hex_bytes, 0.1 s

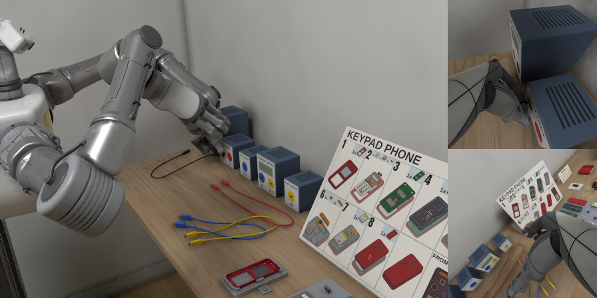R -75 339 1036, 24 66 72, 81 28 -52, 104, tips 9 -10 133, 25 112 135, 7 113 135, -11 113 131. L -66 629 1501, 55 83 5, 48 -27 -83, 0, tips 18 -40 122, 19 -61 123, 7 -49 68, -11 -46 60. Base. Camera 670, -3 38 92, 100 8 0

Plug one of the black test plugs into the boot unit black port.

80080080080080080000080080080080080080080080080080080080080A800804800800800FEF800800800800800800800800800800800800800800800
